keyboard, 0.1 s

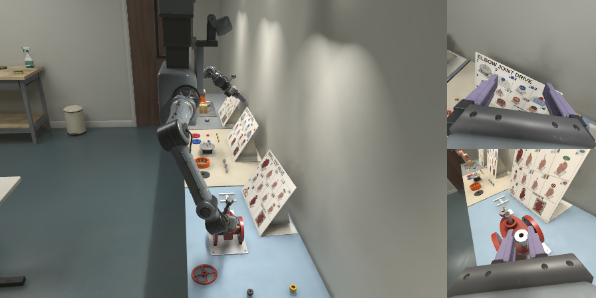R 55 877 1193, 28 49 83, 95 0 -32, 27. L 133 647 2252, 70 64 32, 42 0 -91, 94. Base. Camera 1856, 1 42 91, 100 -3 0

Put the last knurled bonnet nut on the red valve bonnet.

R> f3 x27
